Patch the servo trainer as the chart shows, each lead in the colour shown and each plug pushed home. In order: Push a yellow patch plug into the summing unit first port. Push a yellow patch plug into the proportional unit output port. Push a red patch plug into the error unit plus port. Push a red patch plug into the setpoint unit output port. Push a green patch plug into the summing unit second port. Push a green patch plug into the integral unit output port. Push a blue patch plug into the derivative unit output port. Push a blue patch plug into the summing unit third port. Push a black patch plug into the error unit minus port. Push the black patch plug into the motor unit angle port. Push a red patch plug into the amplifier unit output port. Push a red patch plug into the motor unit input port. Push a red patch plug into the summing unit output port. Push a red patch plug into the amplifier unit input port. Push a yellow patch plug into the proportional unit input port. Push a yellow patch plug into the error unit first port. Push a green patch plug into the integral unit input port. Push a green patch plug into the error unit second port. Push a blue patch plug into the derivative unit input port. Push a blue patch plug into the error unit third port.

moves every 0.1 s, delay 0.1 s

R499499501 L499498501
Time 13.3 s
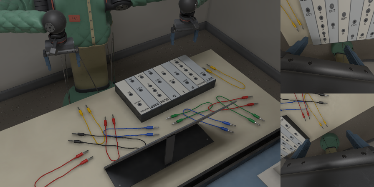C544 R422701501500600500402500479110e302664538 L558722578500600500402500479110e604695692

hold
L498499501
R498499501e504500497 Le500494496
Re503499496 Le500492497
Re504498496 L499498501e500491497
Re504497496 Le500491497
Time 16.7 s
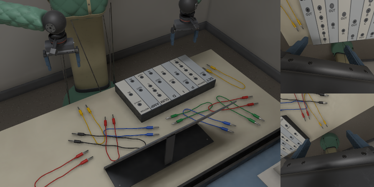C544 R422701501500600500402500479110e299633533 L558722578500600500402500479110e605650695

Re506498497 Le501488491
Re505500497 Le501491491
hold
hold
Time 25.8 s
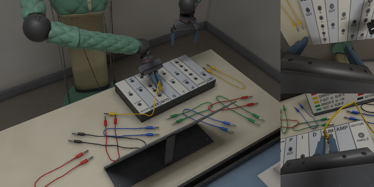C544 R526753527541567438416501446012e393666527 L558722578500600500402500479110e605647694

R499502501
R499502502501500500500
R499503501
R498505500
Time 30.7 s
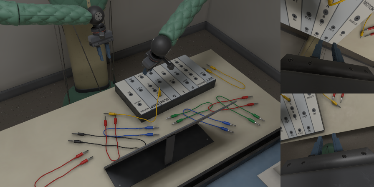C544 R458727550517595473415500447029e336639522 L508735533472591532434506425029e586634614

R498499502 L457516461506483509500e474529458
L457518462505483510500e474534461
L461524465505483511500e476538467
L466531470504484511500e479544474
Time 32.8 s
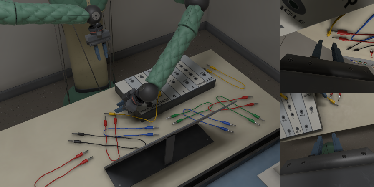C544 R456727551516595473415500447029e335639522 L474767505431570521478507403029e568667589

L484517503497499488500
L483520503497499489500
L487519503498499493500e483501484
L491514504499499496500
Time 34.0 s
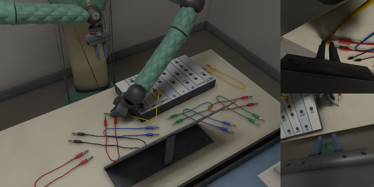C544 R456726551516595473415500447029e335639522 L466779506442580516481507402013e561664582

hold
hold
hold
hold
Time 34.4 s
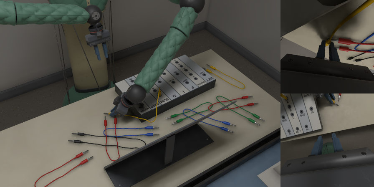C544 R456727551516595473415500447029e335639522 L466779506442580516481507402013e561664582

hold
L500486501
L501473501500501499500
L504461503499504495500e498473496
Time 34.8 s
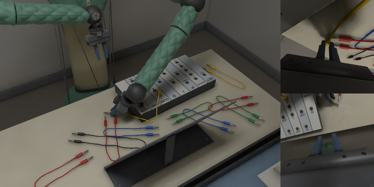C544 R456727551516595473415500447029e335639522 L466777506442580516481507402013e562663583

Re500503500 L506453505498508490500e494460493
L510446506496511486500e492452493
L515444508495514484500e492445497
L523446511494515484500e500460505
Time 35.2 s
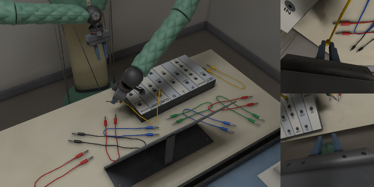C544 R456727551516595473415500447029e335639522 L470758508454587519472506404013e563644583

L532453513494514484500e508472513
L543463516493514484500e517484521
L550473518492515484500e520489525
L554482519491515485500e523494529
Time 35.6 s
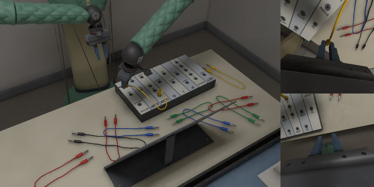C544 R456727551516595473415500447029e335639522 L486737514483597515451505413013e568627591

L556486518490515485500e527503533
L555492518489515486500e528509536
L556496518488515487500e530516541
L556498519487514487500
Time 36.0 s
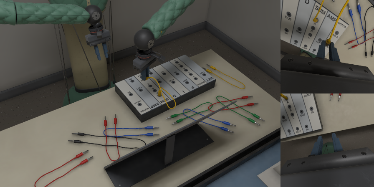C544 R456727551516595473415500447029e335639522 L511732521505600500433503425013e581626608

L557498520486514488500
L556498520486515489500e526509554
L554499521486515490500e522512555
L553499522485515491500e521517562
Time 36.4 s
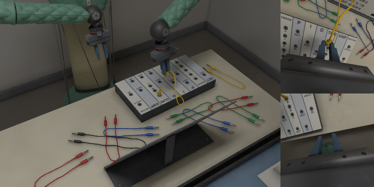C544 R456727551516595473415500447029e334639522 L536732530519595476419502442013e595631633

L552501525485515492500e520524571
L544502529485513493500e516528574
L537504534485513494500e510530575
L526513532485513495500e505529567
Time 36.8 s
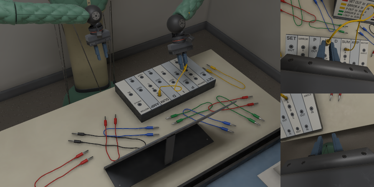C544 R456726551516595473415500447029e334639522 L558734541521584451408500460013e604641667

L516527528486513496500
L507533520489510497500
L500533511493506498500
L497528504497503499500e500506490
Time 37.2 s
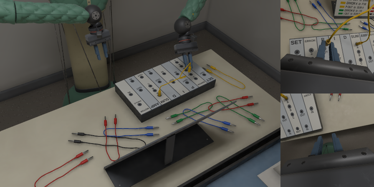C544 R456726551516595473415500447029e334639522 L565745552516573433403500476013e605653692

Re503503499 L498521502e501506488
L499512502e500504489
Le501500492
hold
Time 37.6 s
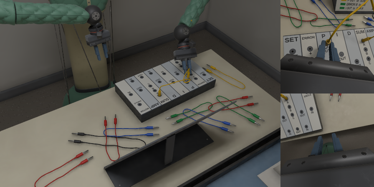C544 R456727551516595473415500447029e334639522 L564754552515572432402500478013e605655691

hold
hold
hold
hold
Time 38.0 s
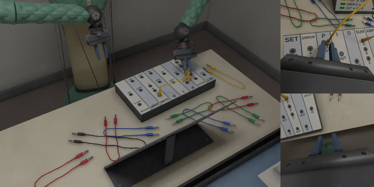C544 R456726551516595473415500447029e334639522 L564754553515572432402500478013e605655691

L498498499
hold
hold
hold
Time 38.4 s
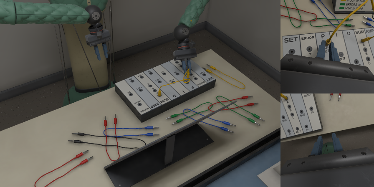C544 R456727551516595473415500447029e334639522 L564754552515572432402500478013e605655690

L499500502499500500500
L499502502
L499503501499500499500
L499504501e500503492
L499505501e500505492
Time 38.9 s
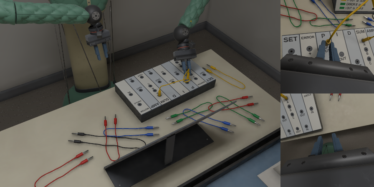C544 R456726551516595473415500447029e334639522 L564755552515571431402500478013e605655690

L499505501
L499502501
hold
hold
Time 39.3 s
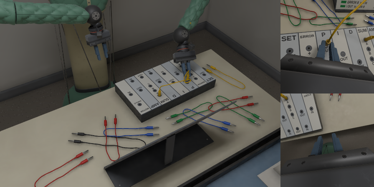C544 R456727551516595473415500447029e334639522 L564758552516571431402500478013e605657689

hold
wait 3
L500498502
hold
hold
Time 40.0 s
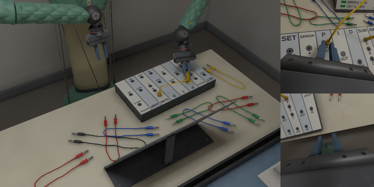C544 R456727551516595473415500447029e334639522 L564758552515571431402500478013e605657689

hold
L499504501
L499509501
L499510501
L499510501
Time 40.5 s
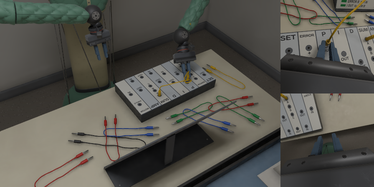C544 R456726551516595473415500447029e334639522 L564760552515570431402500478013e605657688

R499499501 L499509502
L499511502e500506491
L499512502
L499510502
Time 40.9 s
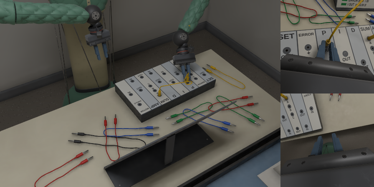C544 R456726551516595473415500447029e334639522 L564762552516569430402500478013e605658687

hold
hold
L499501502
L499497502
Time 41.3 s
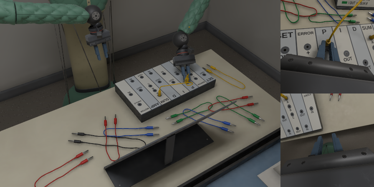C544 R456727551516595473415500447029e334639522 L564764552516570430402500478013e605659686

hold
hold
hold
L499497502500500500516
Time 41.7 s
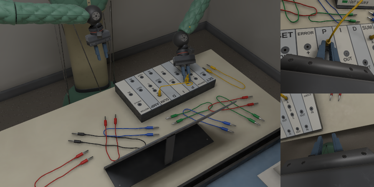C544 R456727551516595473415500447029e334639522 L564764552515571431402500478013e605659687

hold
hold
hold
hold
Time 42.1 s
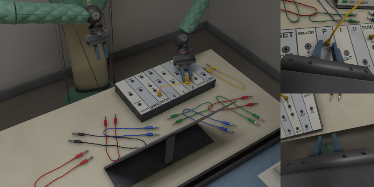C544 R456726551516595473415500447029e334639522 L564763553515571431402500478029e605659687

hold
L499498500
hold
L498498500
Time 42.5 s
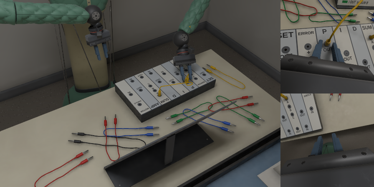C544 R456727551516595473415500447029e334639522 L564763553515571431402500478029e605659687

hold
hold
hold
L498485507
L496471514
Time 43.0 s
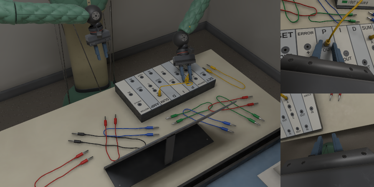C544 R456727551516595473415500447029e334639522 L564763552515571431402500478029e605659687

L495458519501500498500
L495451518502501495500
L500450511505504488500
L506457504510506481500
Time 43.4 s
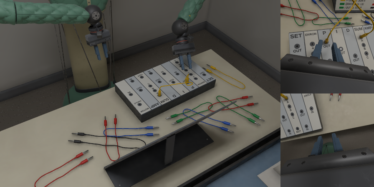C544 R456726551516595473415500447029e334639522 L563747559517571432402504479029e604656700

L518467494513507478500
L529477485514507477500
L535485481514507478500
L537489480515507479500
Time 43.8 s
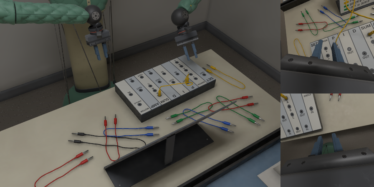C544 R456727551516595473415500447029e334639522 L571732557534574442407536492029e604655698

Re503502500 L538492479517508479500e503493461
L538494479518508480500e502492457
L538495478519507481500e501493456
L538497478520507482500e499494454
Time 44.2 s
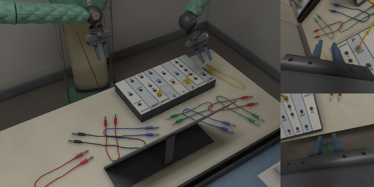C544 R456727551516595473415500447029e334639522 L585730549548574453420559512029e605652685

L539499477521507484500e498494454
L539501478522507485500e496493452
L539504478523507486500e494492448
L537506479523506488500
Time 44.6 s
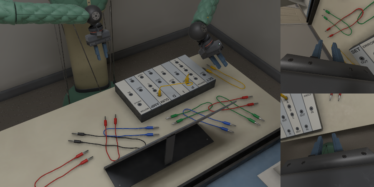C544 R456727551516595473415500447029e334639522 L603730539562572470440569541029e605649668

L538510479524506489500
L535515480524506490500
L531523482525506492500
L527531485526506493500
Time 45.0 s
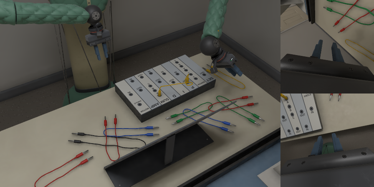C544 R456727551516595473415500447029e334639522 L622735528573567491458555572029e601647649

L520537489526506495500
Re502502499 L514542494526505497500e479529448
L512544497526504498500
L511542499523504500500
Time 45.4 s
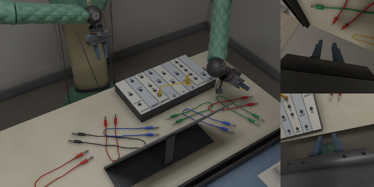C544 R456727551516595473415500447029e334639522 L632752523578561511469524592029e594653628

L510535500515503501500
L509527502508501500500
L505513502
L500503501
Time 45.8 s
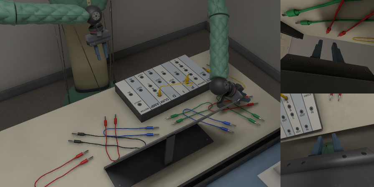C544 R456727551516595473415500447029e334639522 L637768522579557523472500596029e588663615

hold
hold
hold
hold
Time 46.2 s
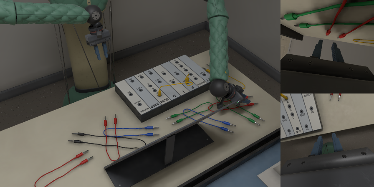C544 R456726551516595473415500447029e334639522 L638769522579557523472500596029e587664615

hold
L500498502
hold
hold
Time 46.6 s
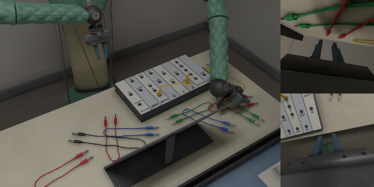C544 R456727551516595473415500447029e334639522 L638769522579557523472500596029e587664615

hold
L504504502500501500500
L509512504
L511514505500501500500e491515487
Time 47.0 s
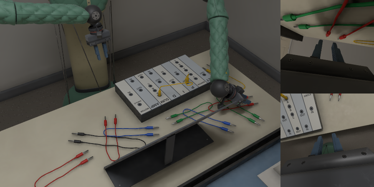C544 R456726551516595473415500447029e334639522 L640772523579557522473500596029e587665615

L511512503500502501500
L509510503
L506508504500501500500
L504504502
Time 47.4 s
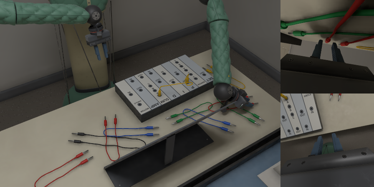C544 R456727551516595473415500447029e334639522 L644778524579558521474499597029e586668614

L502502502
L500500501
hold
hold
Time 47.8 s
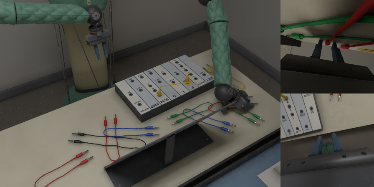C544 R456726551516595473415500447029e334639522 L646780524579558521475500597029e586670614

L500498502500500500471
hold
hold
L498497501
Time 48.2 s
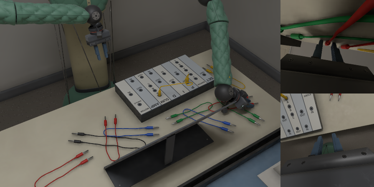C544 R456727551516595473415500447029e334639522 L646780524579558521475500597015e586670614

hold
hold
hold
hold
hold
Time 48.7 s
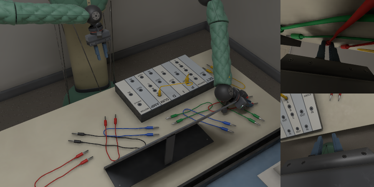C544 R456727551516595473415500447029e334639522 L646780524579558521475500597013e586670614

hold
L499497501
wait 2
L499485501e498505500
L499471501e503500507
L499458502499496503500
L499450502498492506500
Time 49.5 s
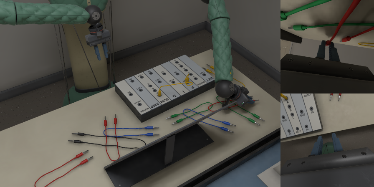C544 R456727551516595473415500447029e334639522 L646772524578559521474500597013e588668618

L499443501496487510500
L498439501495483513500e500481496
L498439501494481514500
L498438501493481513500
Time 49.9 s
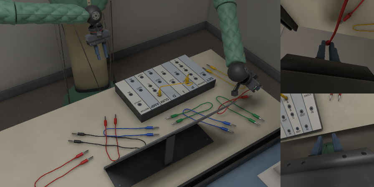C544 R456726551516595473415500447029e334639522 L645747524562572531455500589013e592658623

L499437501491480513500
Re501503499 L499438501491481513500e497481493
L499437502490481512500e496479493
L497437501489481511500e496482494
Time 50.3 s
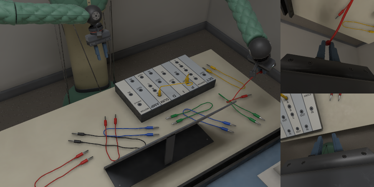C544 R456727551516595473415500447029e334639522 L646725524539585535434500575013e594649627

L497437501488481510500
L499437500488481509500
L500438501487481508500
L501439502487481507500e497486499
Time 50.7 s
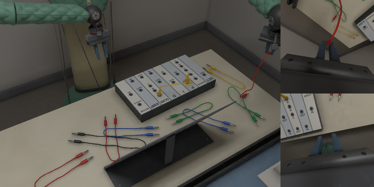C544 R456726551516595473415500447029e334639522 L645694524514596525413499549013e595641631

L503439504486482506500e499484500
L507440506485482505500e500486502
L518452512485481504500e501493506
L528469516485481503500e503502508
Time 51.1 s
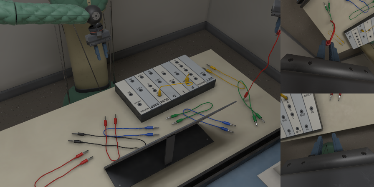C544 R456727551516595473415500447029e334639522 L649669526501600506403499524013e597634638

L532502520484481502500
L527533521484481501500
L511548523484481499500
L490549522484482498500
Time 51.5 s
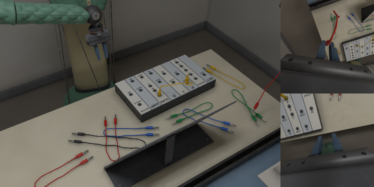C544 R456727551516595473415500447029e334639522 L661675534500598482400499494013e602639653

L472544521484482497500
L459540520484482497500
L452535517485483496500
L450532515486483495500
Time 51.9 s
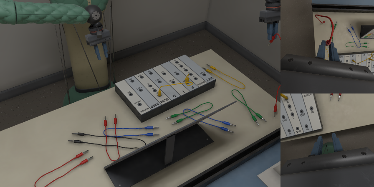C544 R456726551516595473415500447029e333639522 L649694543513591462406499467013e606649683

L447531514487483494500
L446530513488486495500
L446527513493492497500
L444526514
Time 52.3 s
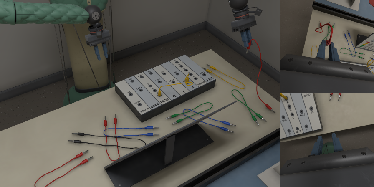C544 R456727551516595473415500447029e333639522 L627707549531581451416499446013e604652702

L445524513
L447524512
L446527513
L447527513
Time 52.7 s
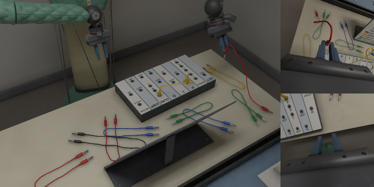C544 R456727551516595473415500447029e334639522 L604719554532581450417499445013e603652706

L447529512
L452530511
L460536510
L471538507
